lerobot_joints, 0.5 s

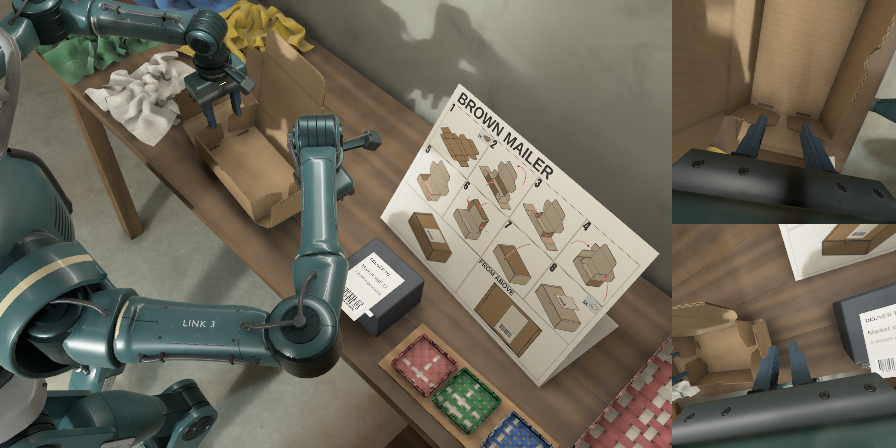R joints 96 53 -88 101 -87 81 -123, 505 -220 145, 21 17 -96, -13 -97 -20, 16. L joints 89 24 -90 81 88 -89 -40, 528 101 75, 3 0 -100, -99 10 -2, 47. Torso joints 313. Base. Camera 8 -779 1094, 40 43 -81, 73 -68 0
{"right_j1.pos": 96.3, "right_j2.pos": 53.1, "right_j3.pos": -88.1, "right_j4.pos": 101.1, "right_j5.pos": -87.3, "right_j6.pos": 80.8, "right_j7.pos": -123.1, "right_grip.pos": 15, "left_j1.pos": 89.1, "left_j2.pos": 24.5, "left_j3.pos": -89.7, "left_j4.pos": 80.7, "left_j5.pos": 88.1, "left_j6.pos": -89.2, "left_j7.pos": -39.7, "left_grip.pos": 42, "t1.pos": 312.8, "forward.pos": 0.0, "left.pos": 0.0, "turn_left.pos": 0.0}

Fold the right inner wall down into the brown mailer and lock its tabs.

{"right_j1.pos": 87.7, "right_j2.pos": 57.6, "right_j3.pos": -90.1, "right_j4.pos": 101.5, "right_j5.pos": -85.2, "right_j6.pos": 61.0, "right_j7.pos": -127.6, "right_grip.pos": 31, "left_j1.pos": 87.9, "left_j2.pos": 24.4, "left_j3.pos": -90.2, "left_j4.pos": 80.5, "left_j5.pos": 88.1, "left_j6.pos": -88.4, "left_j7.pos": -39.6, "left_grip.pos": 44, "t1.pos": 310.1, "forward.pos": 0.0, "left.pos": 0.0, "turn_left.pos": 0.0}
